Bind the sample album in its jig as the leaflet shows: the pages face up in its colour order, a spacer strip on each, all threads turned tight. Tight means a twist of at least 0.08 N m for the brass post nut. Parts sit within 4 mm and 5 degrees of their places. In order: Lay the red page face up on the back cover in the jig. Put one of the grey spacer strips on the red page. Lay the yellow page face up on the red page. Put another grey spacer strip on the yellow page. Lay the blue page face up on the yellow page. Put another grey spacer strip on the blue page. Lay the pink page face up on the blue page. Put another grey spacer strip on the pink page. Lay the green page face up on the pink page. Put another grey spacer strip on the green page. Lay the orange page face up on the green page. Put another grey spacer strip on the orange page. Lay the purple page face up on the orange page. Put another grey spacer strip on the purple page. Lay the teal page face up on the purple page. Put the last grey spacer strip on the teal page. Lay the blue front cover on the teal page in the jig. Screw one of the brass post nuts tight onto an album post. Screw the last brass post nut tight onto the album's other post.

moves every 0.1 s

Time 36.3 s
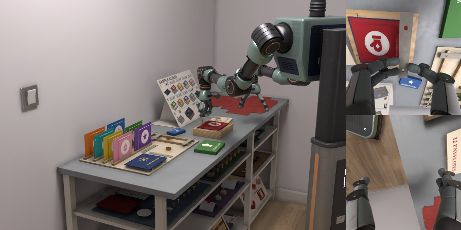C515 R612657858509599506423503564126t500418642i512580644m488580643e655599790 L541659823500600501453501412014t500516630i512485631m488485630e574602749

L497509499
L501510499
L501509499
L501505499
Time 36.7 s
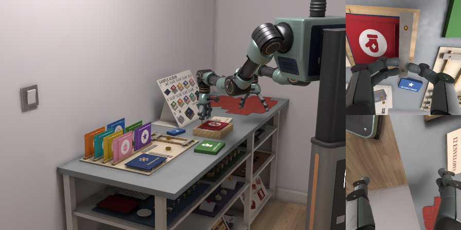C515 R613657858509599506423503564126t500418642i512580644m488580643e655599790 L540664823500600501453501412014t500516630i512485631m488485630e573602749

L501501499
hold
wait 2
L501506499
L501513499
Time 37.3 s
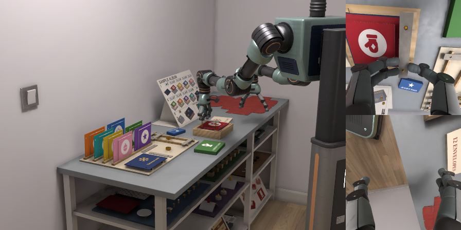C515 R613657858509599506423503564126t500418642i512580644m488580643e655599790 L540665823500600501453501412014t500516630i512485631m488485630e573602749

L500517499
L500516499
L501515498
L501513498
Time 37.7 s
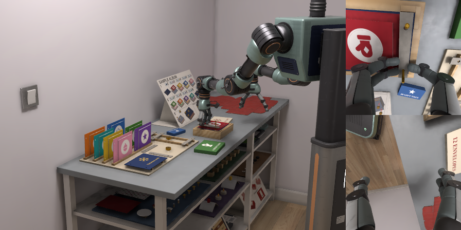C515 R613657858509599506423503564126t500418642i512580644m488580643e655599790 L540671823500600501453501412014t500516630i512485631m488485630e572601750

L501507499
hold
L501499499
hold
hold
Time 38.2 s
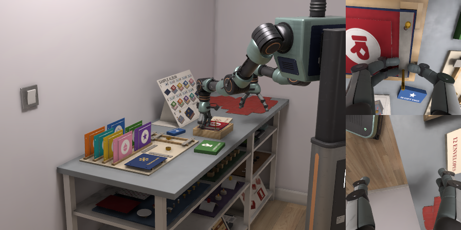C515 R613657858509599506423503564126t500418642i512580644m488580643e655599790 L540675823500600501453501412014t500516630i512485630m488485630e572600751

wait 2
Lt500498499i500502499m500502499
L501497498t500500499i500501500m500501500
Lt500502500i500498500m500498500
L501496499t500503500i500497500m500497500
L501490499t500505500i500495500m500495500
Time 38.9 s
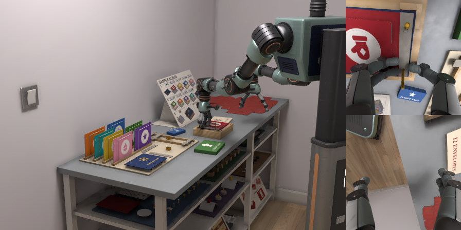C515 R613657858509599506423503564126t500418642i512580644m488580643e655599790 L540674823500600501453501412017t500518629i512484630m488484630e572601750

L500480499t500503500
L501468499
L500460497500499500500
L492464492500494500500
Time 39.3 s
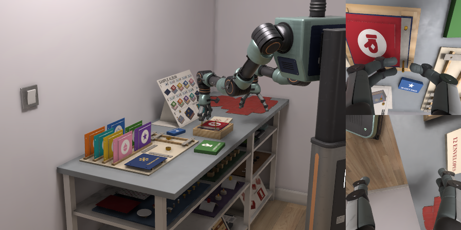C515 R613657858509599506423503564126t500418642i512580644m488580643e655599790 L540662823500600501453501412023t500521629i512480631m488480631e573602749

L482476486500487500500
L475488482500483500500
L473494480500481500500
L473495480500481500500
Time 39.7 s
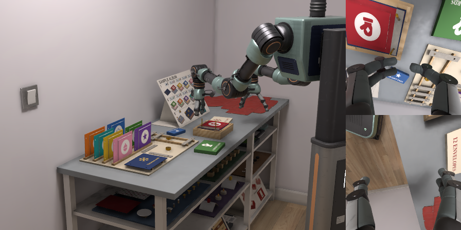C515 R612657858509599506423503564126t500418642i512580644m488580643e655599790 L531656817499600501473501404023t500521629i512480631m488480631e568604745

L473494480501481500500
L474495480501481500500
L474495480500481500500
L473495480500480500500
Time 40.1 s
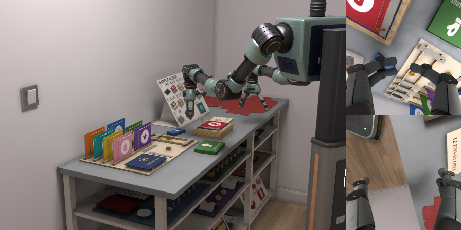C515 R613656858509599506423503564126t500418642i512580644m488580643e655599790 L521654810499600502497502400023t500521629i512480631m488480631e560605739

L473495480500481500500
L474495480500481500500
L474495480501481500500
L474495480501481500500
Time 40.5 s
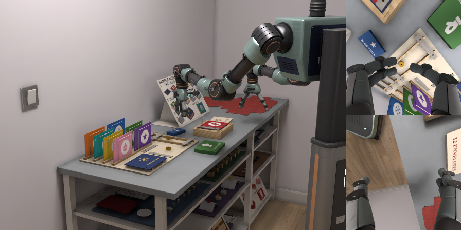C515 R612657858509599506423503564126t500418642i512580644m488580643e655599790 L510653802499600502525502403023t500521629i512480631m488480631e553604733

L474495480500481500500
L474495481500481500500
L474495481501481500500
L474495480501481500500
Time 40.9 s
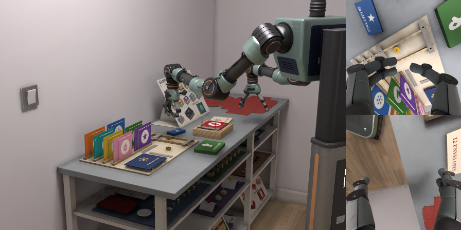C515 R612657858509599506423503564126t500418642i512580644m488580643e655599790 L497651793498600502554503416023t500521629i512480631m488480631e545602728

L474495480500481500500
L476494481500482500500
L477494482500483500500
L483496487501487500500
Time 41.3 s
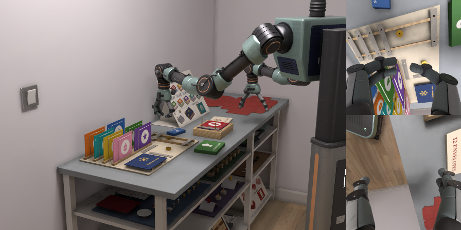C515 R612656858509599506423503564126t500418642i512580644m488580643e655599790 L486649785498600502574503432023t500521629i512480631m488480631e539598724

L488497491500491501500
L495498495500495501500
hold
hold
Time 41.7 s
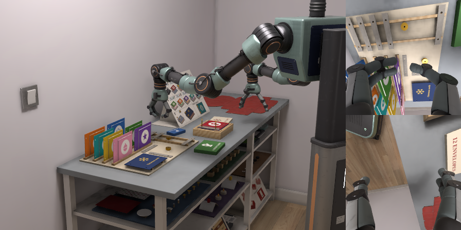C515 R612656858509599506423503564126t500418642i512580644m488580643e655599790 L482649783497600502579503439023t500521629i512480631m488480631e537597723

L502498499
hold
B500509505
B500523514
B500540524
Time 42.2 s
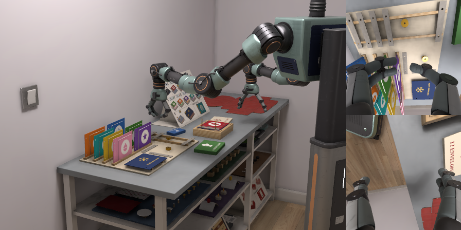C515 R608657856508600505422503562126t500418642i512580644m488580643e650599788 L479648779496600502580504441023t500521629i512480631m488480631e534597719

B500551531
B499557535
B499556535
B499550532
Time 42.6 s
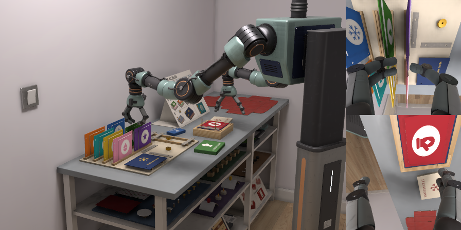C515 R572656839509599507416504555126t500418642i512580644m488580643e623599777 L451650750498600502586503449023t500521629i512480631m488480631e514597697

B500539525
B500522514
hold
hold
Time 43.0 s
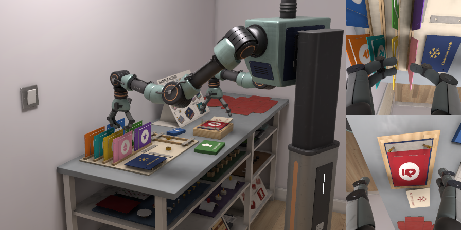C515 R557656830508599507414504551126t500418642i512580644m488580643e610599771 L440649735497600502588503453023t500521629i512480631m488480631e505597685

hold
hold
hold
hold
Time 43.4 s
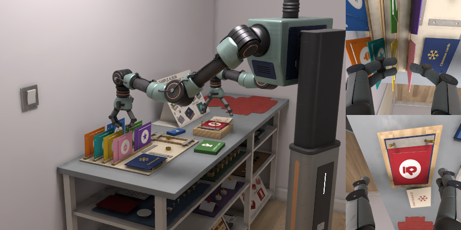C515 R558657832508599507414503551126t500418642i512580644m488580643e610599771 L442649737497600502588504452023t500521629i512480631m488480631e505597686

hold
hold
hold
hold
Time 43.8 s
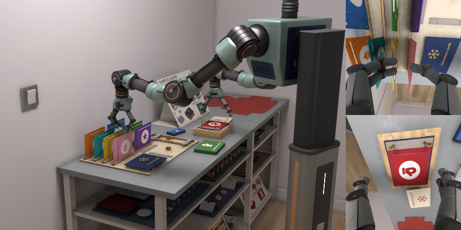C515 R558657831508599507414503551126t500418642i512580644m488580643e610599771 L441649736497600502588503453023t500521629i512480631m488480631e505597685

hold
hold
hold
hold
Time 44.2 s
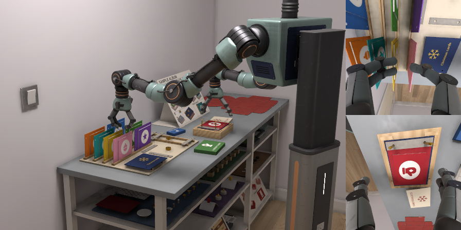C515 R557656831508599507414503551126t500418642i512580644m488580643e610599771 L441649736497600502588503453023t500521629i512480631m488480631e505597685

hold
hold
hold
L502498500
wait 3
